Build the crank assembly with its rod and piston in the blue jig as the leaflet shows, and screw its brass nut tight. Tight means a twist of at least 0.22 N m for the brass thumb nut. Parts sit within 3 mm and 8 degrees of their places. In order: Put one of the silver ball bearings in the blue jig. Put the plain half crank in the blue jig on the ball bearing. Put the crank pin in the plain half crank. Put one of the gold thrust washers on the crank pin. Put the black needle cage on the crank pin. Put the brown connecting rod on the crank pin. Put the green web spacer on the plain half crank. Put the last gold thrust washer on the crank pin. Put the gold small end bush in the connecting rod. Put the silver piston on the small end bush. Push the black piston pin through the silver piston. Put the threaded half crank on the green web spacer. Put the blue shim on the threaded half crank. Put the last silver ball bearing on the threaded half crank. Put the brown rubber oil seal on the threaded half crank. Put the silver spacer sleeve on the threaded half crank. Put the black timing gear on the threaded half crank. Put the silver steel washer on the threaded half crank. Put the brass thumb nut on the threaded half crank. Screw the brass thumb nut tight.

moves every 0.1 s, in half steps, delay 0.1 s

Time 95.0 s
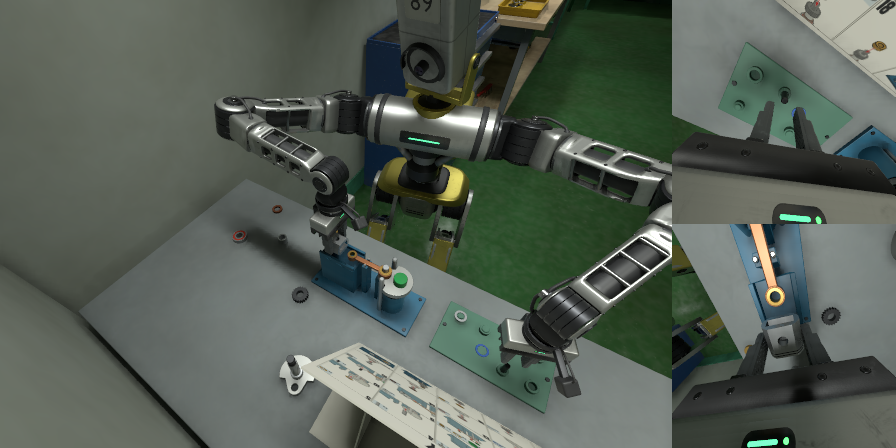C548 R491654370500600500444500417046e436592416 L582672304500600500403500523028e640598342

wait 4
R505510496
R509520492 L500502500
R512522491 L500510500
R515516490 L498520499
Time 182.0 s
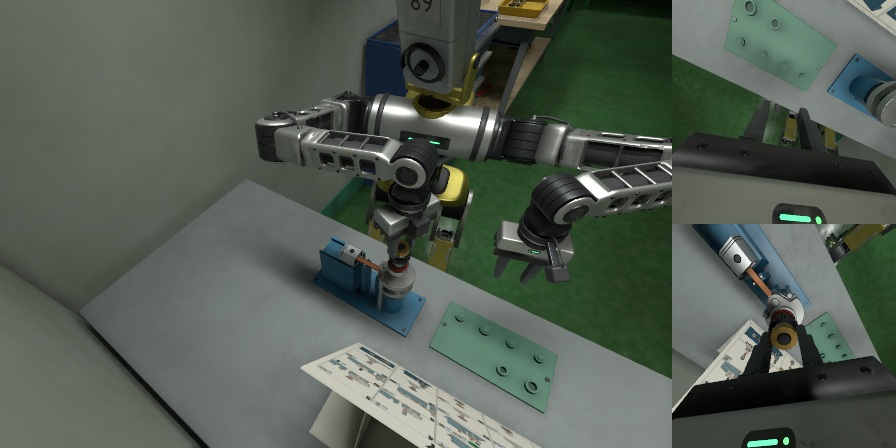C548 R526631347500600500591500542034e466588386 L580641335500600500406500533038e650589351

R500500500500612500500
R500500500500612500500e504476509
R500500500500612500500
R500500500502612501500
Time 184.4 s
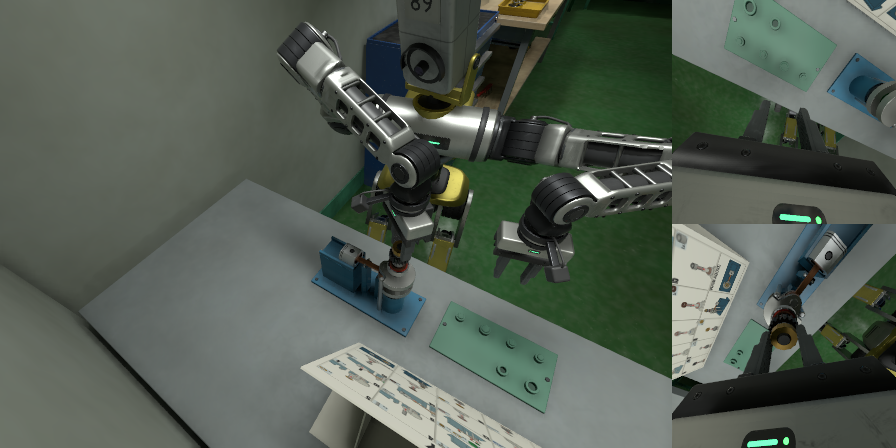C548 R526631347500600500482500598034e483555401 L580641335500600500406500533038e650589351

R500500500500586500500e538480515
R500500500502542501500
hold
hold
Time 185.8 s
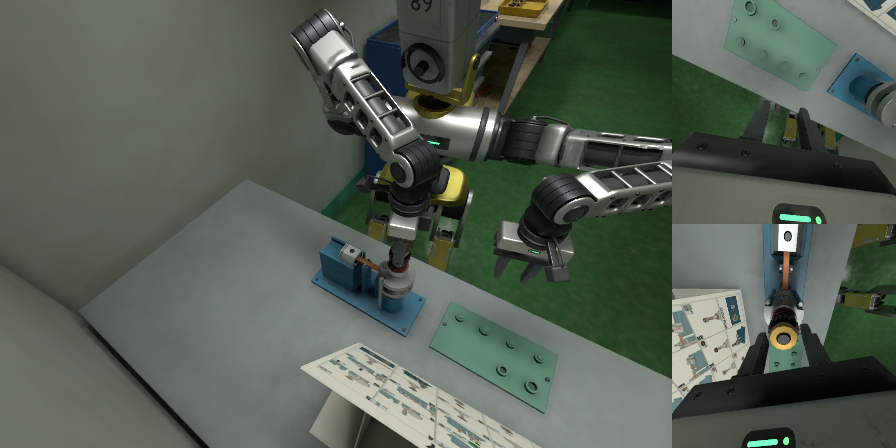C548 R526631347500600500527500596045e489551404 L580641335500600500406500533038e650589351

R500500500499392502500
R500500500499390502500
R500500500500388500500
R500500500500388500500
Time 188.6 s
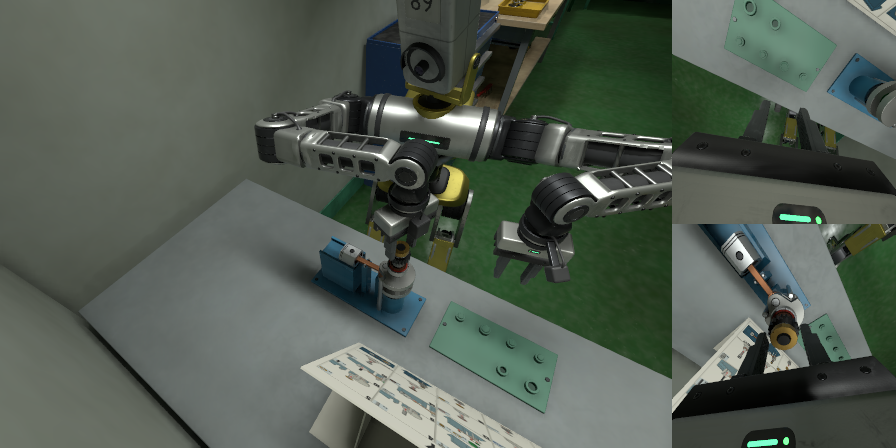C548 R526631347500600500579500561045e466589385 L580641335500600500406500533038e650589351

R500500500500498500500
R500502500500500500460
R500500500500500500460
R500500500500500500460
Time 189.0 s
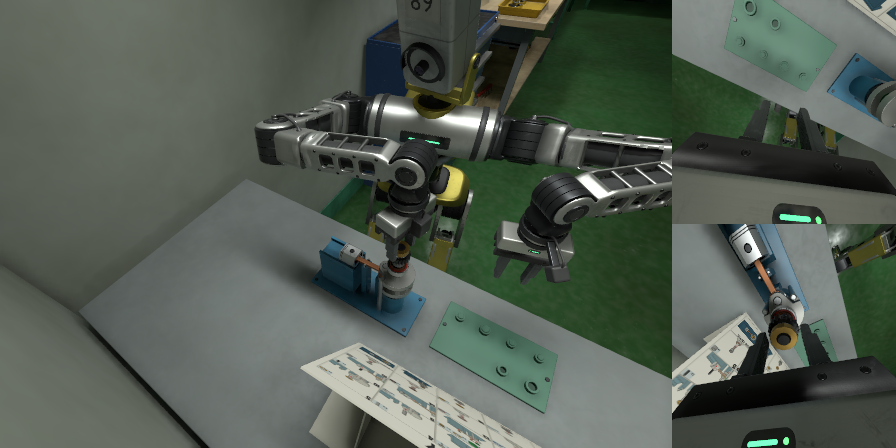C548 R526631347501600500574500567041e466589385 L580641335500600500406500533038e650589351

hold
R500500500500518500500
R500500500500560500500
R500500500500596500500
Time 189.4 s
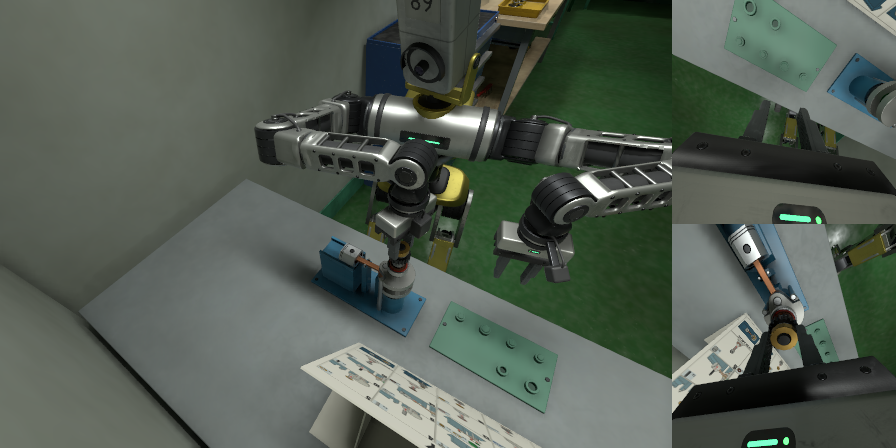C548 R526631347501600500578500563034e466589385 L580641335500600500406500533038e650589351

R500500500502610501500e505474507
R500500500502612501500
R500500500500612500500
R500500500500612500500
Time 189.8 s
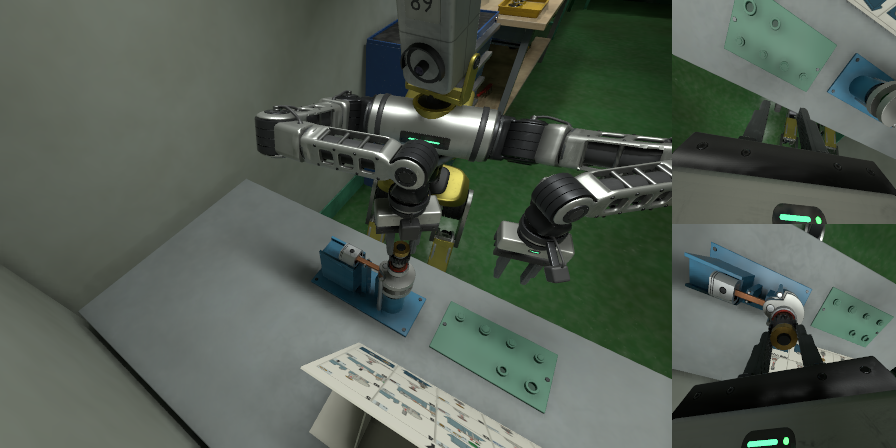C548 R526632347500600500600500493034e466585387 L580641335500600500406500533038e650589351

R500500500500612500500
R500500500502612501500
R500500500502612501500e508472509
R499500502500612500500
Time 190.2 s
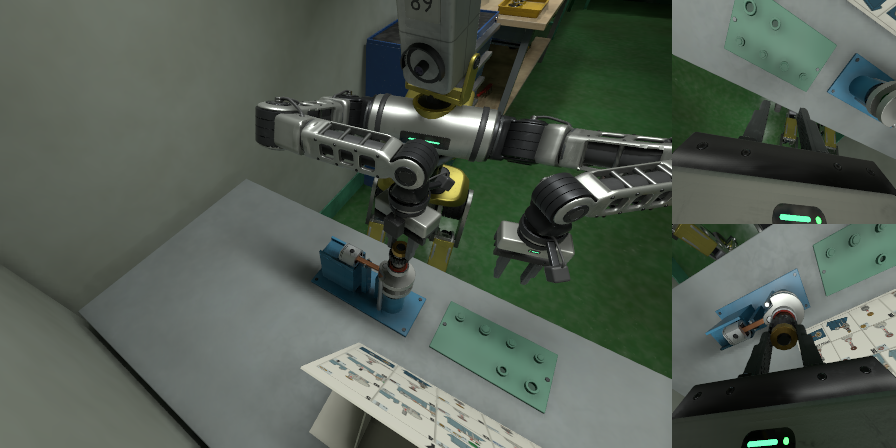C548 R526632347500600500562500422034e467581388 L580641335500600500406500533038e650589351

R499500502500612500500
R500500500502612501500
R500500500502612501500e513472510
R501500503502612501500
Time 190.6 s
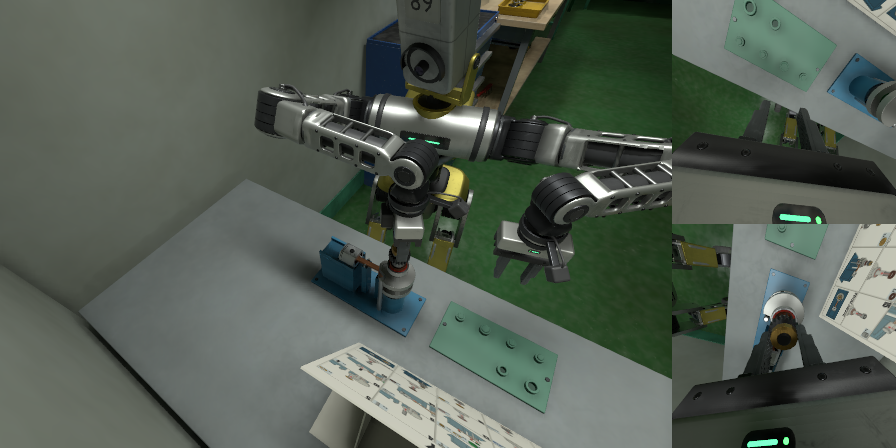C548 R526632347500600500484500401034e468576390 L580641335500600500406500533038e650589351

R501500503500612500500
R501500503501612498500
R500500500501612498500e517470514
R500500500503612499500
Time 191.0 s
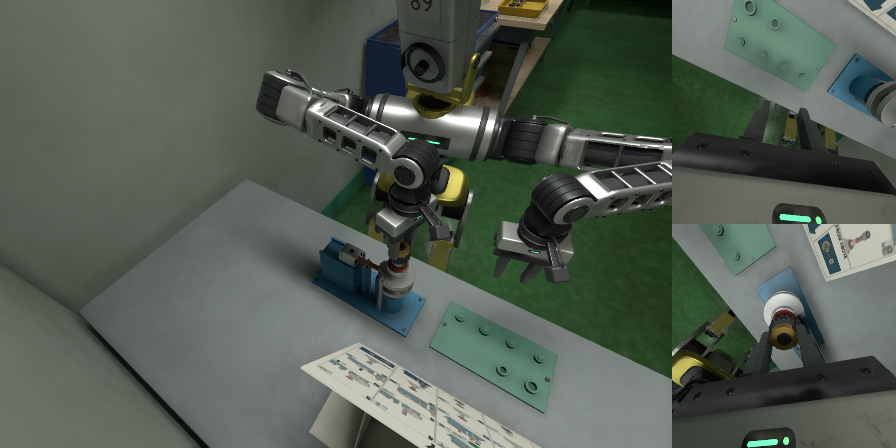C548 R526632347500600499417500445034e470570393 L580641335500600500406500533038e650589351

R502500501503612499500
R502500501500612500500
R502500501500612500500
R502500501500612500500e527468518
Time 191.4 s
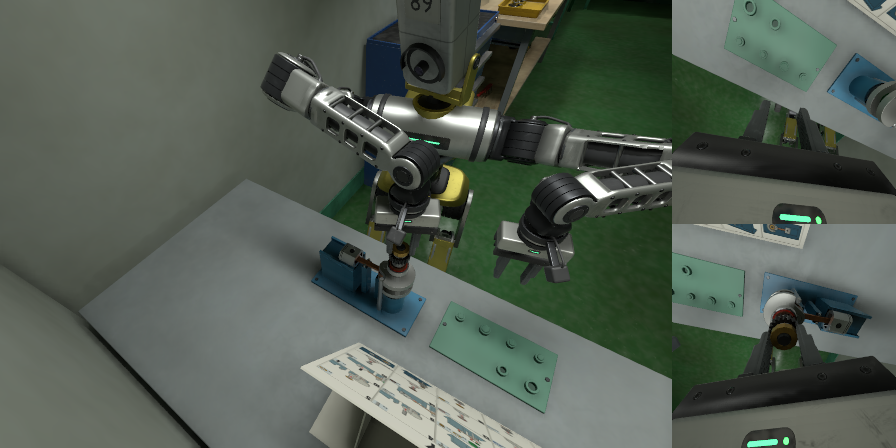C548 R526632347500600500403500524034e475563396 L579641335500600500406500533038e650589351

R500500500501612498500
R500500500501612498500
R500500500500612500500
R502500501500612500500e541470521
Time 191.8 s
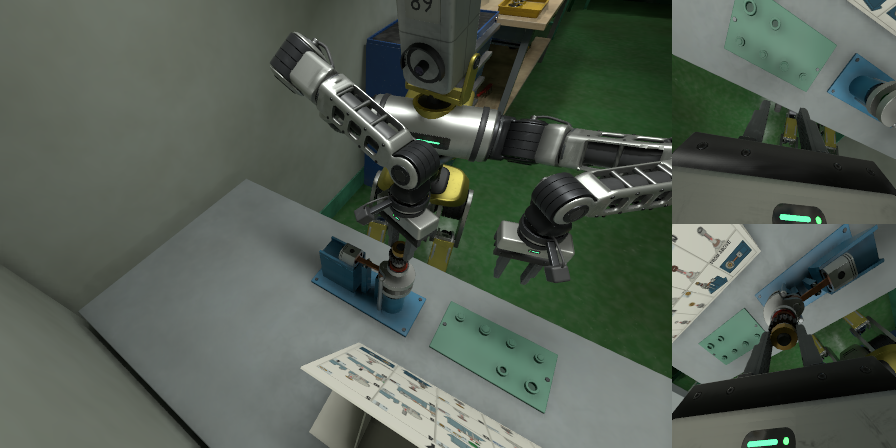C548 R526632347500600500452500588034e480557399 L579641335500600500406500533038e650589351

R502500501500612500500
R500500500500594500500
R500500500502552501500
hold
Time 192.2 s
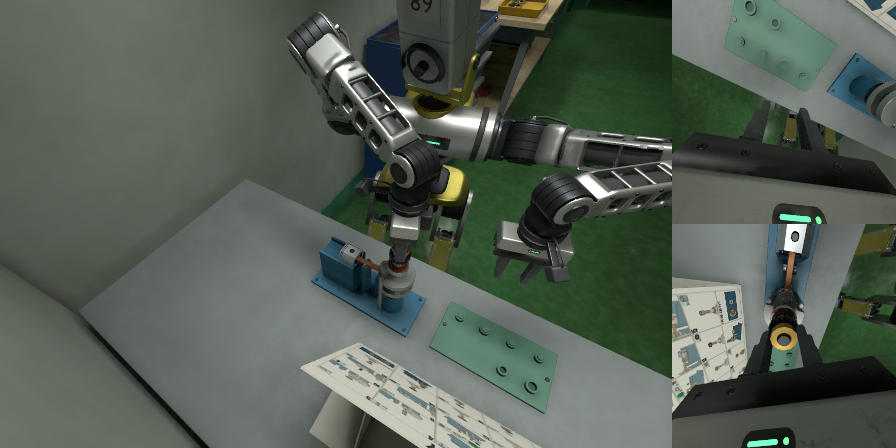C548 R526632347500600499528500596034e488552403 L580641335500600500406500533038e650589351

hold
hold
R500500500500500500515
R500500500500500500511
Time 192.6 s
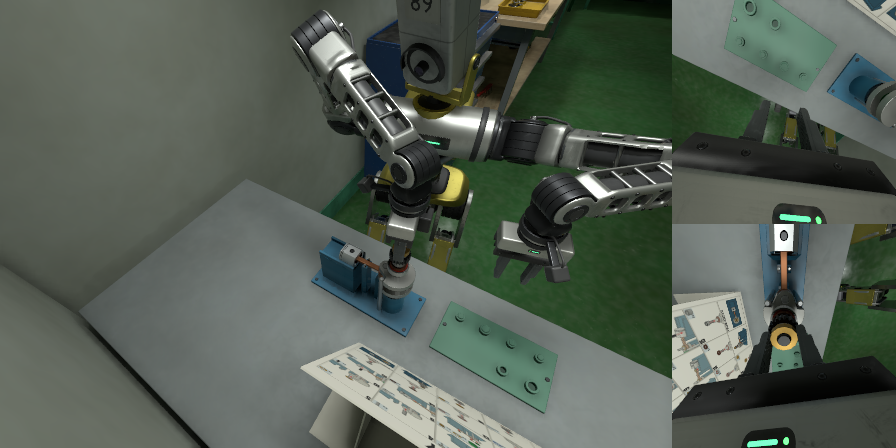C548 R526632347500600500535500594034e489551404 L580641335500600500406500533038e650589351

hold
hold
R500500500500476500500
R500500500500432500500
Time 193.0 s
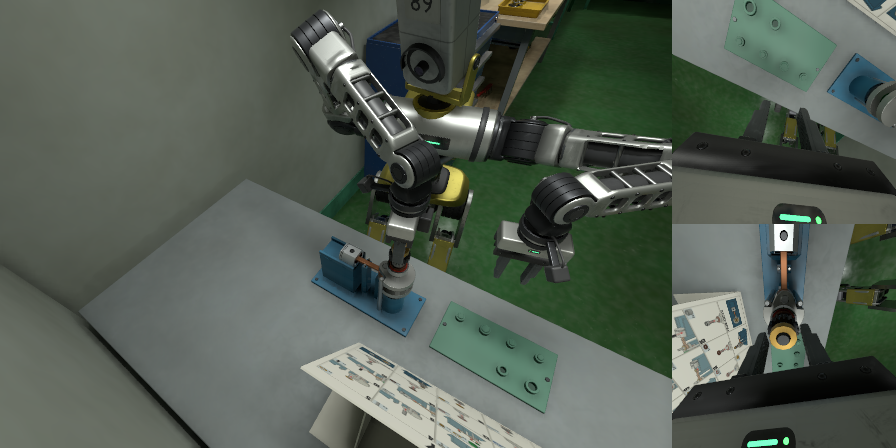C548 R526632347500600500533500594045e489551404 L580641335500600500406500533038e650589351

R500500500500402500500
R498500499500392500500
R500500500499392502500
R500500500499392502500
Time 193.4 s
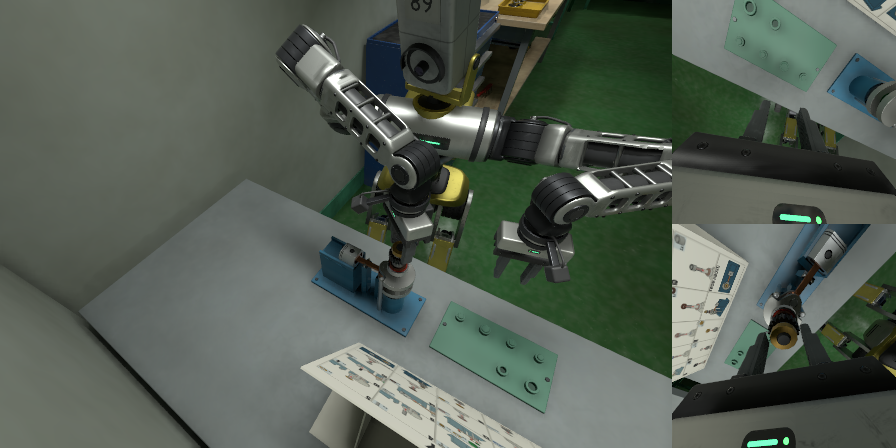C548 R526632347500600500464500593045e482556400 L580641335500600500406500533038e650589351

R500500500500392500500
R500500500500392500500e476526486
R500500500500392500500
R500500500500392500500
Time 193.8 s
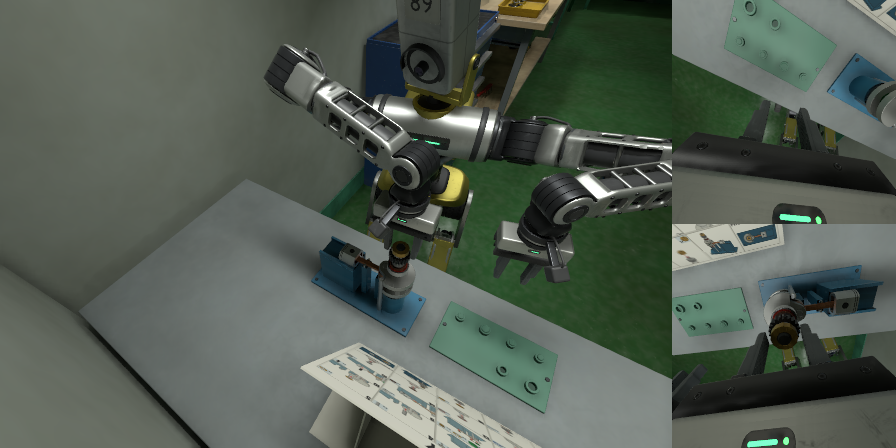C548 R526632347500600500408500539045e476562397 L579641335500600500406500533038e650589351

R500502500500392500500
R500502500500390500500
R500500500500390500500e485522489
R500500500500392500500
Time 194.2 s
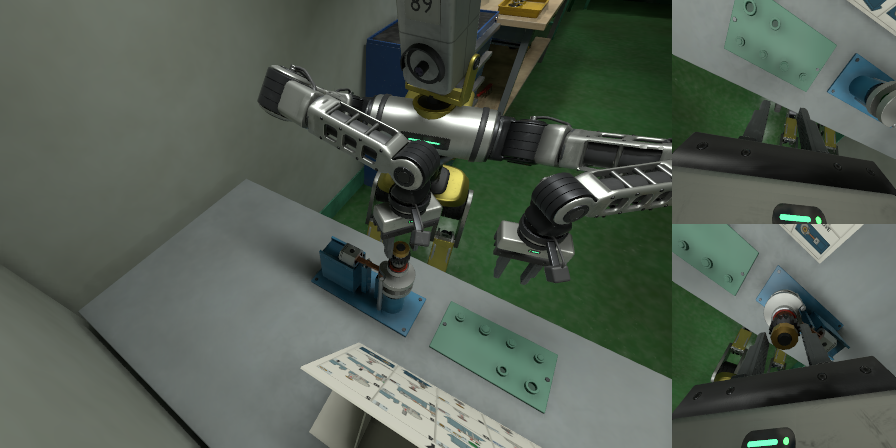C548 R526632347500600500408500460045e471568393 L580641335500600500406500533038e650589351

R500500500500392500500
R500500500500392500500
R500500500500392500500
R500500500500390500500e491522492
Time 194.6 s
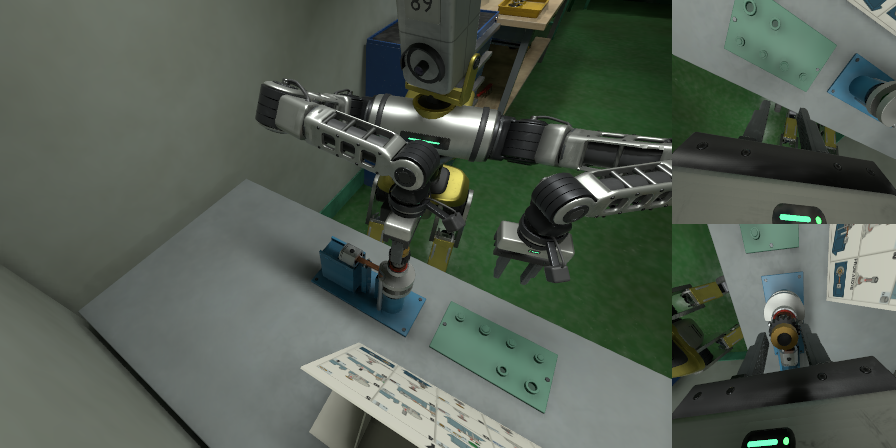C548 R526632347500600500465500406045e469574391 L580641335500600500406500533038e650589351

R500500500500390500500
R500500500500392500500
R500502500500392500500
R500500500500392500500
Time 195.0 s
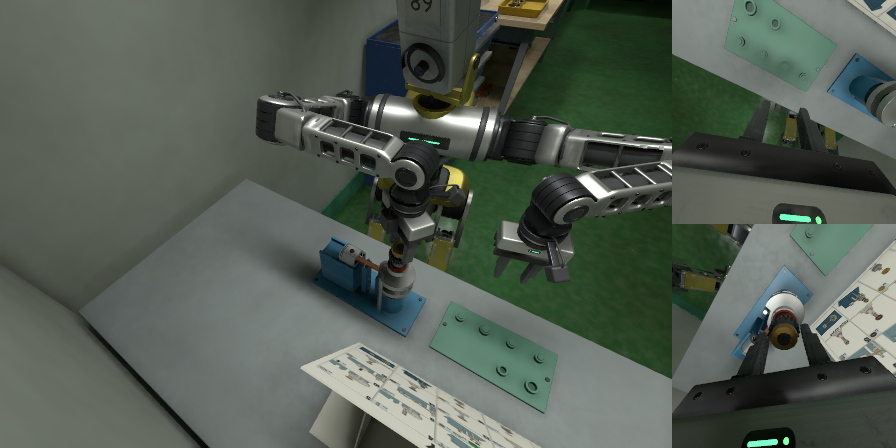C548 R526632347500600500543500410045e467579389 L580641335500600500406500533038e650589351

R500500500500390500500e496516495
R500500500500390500500
R500500500500392500500
R500500500500392500500
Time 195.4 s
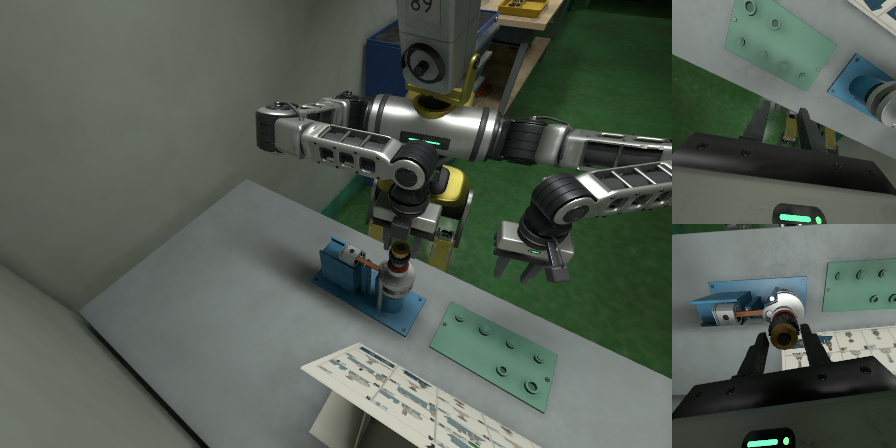C548 R526632347500600500595500469045e466583387 L580641335500600500406500533038e650589351

R500500500500416500500
R502502501500458500500
hold
R500500500
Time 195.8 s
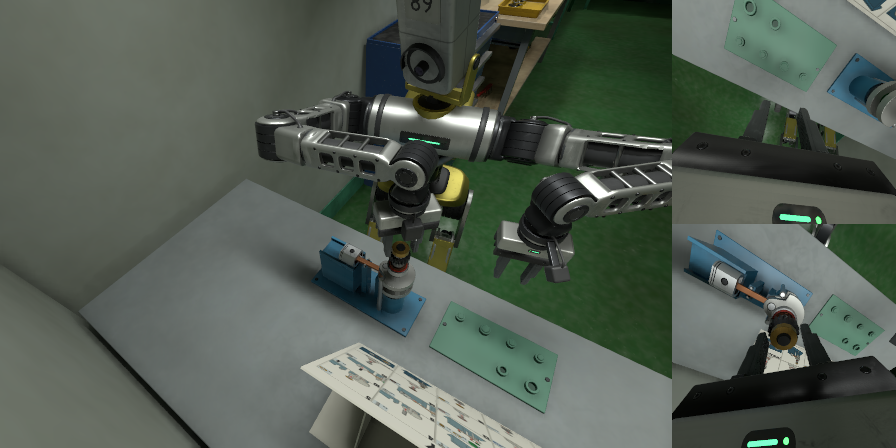C548 R526632347500600500599500517045e466587386 L580641335500600500406500533038e650589351

R500500500500500500460
R500500500500500500460
R500500500500500500460
R500500500500500500490
